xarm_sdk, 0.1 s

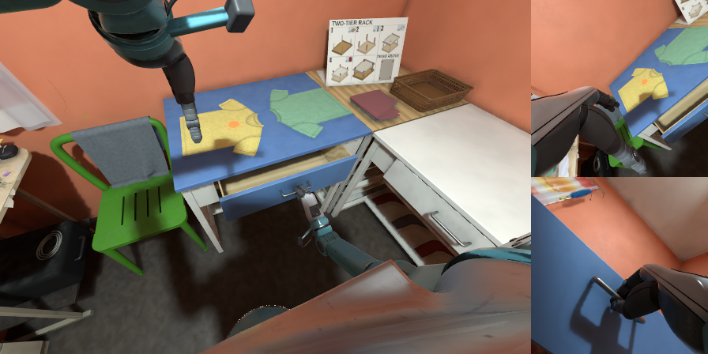R 499 -297 695, 94 0 -34, 34 0 94, 0, tips 15 44 123, 21 50 124, 6 46 123. L 458 -17 1133, 0 0 -100, -100 0 0, 96, tips 15 12 123, 21 -106 124, 4 -106 125. Base. Head -22 52. Camera 152 -28 1320, 57 -23 -79, -37 -93 0
right.set_servo_cartesian([499.4, -297.2, 695.3, 109.9, 0.1, 90.1])
right.set_gripper_position(0)
right.move_thumb(14.6, 43.9, 122.8)
right.move_index(20.7, 49.8, 124.0)
right.move_middle(5.5, 46.4, 122.7)
left.set_servo_cartesian([458.5, -16.7, 1133.3, 179.9, 0.0, -90.0])
left.set_gripper_position(850)
left.move_thumb(15.2, 12.0, 123.1)
left.move_index(21.2, -105.6, 124.3)
left.move_middle(4.0, -106.2, 125.3)
base.move(0.0, 0.0, 0.0)
head.move(-22.0, 52.0)

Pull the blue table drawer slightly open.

right.set_servo_cartesian([469.4, -296.9, 697.4, 109.6, 0.0, 90.1])
right.set_gripper_position(3)
right.move_thumb(19.2, 72.0, 107.5)
right.move_index(19.2, 31.6, 114.3)
right.move_middle(4.6, 40.7, 118.8)
left.set_servo_cartesian([457.8, -16.5, 1133.6, 180.0, 0.0, -90.0])
